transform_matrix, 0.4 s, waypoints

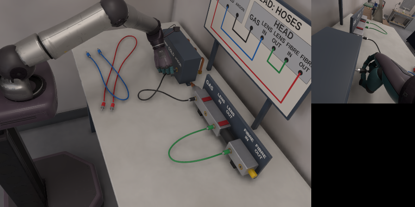R 677 94 43, 35 -6 -94, -18 -98 0, 3, tips 15 34 106, 19 59 110, 7 46 62, -10 43 56, -22 42 51. Base. Camera 190 -749 874, 31 60 -74, 93 -36 9
matrix: 0.920 -0.183 0.346 0.677 -0.172 -0.983 -0.063 0.094 0.351 -0.001 -0.936 0.043; gripper: 0.003; thumb: 0.015 0.034 0.106; index: 0.019 0.059 0.110; middle: 0.007 0.046 0.062; ring: -0.010 0.043 0.056; little: -0.022 0.042 0.051
base: 0.000 0.000 0.000

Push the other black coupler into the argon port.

matrix: 0.920 -0.183 0.346 0.678 -0.172 -0.983 -0.063 0.094 0.352 -0.002 -0.936 0.044; gripper: 0.000; thumb: 0.019 0.048 0.098; index: 0.022 0.042 0.099; middle: 0.007 0.045 0.062
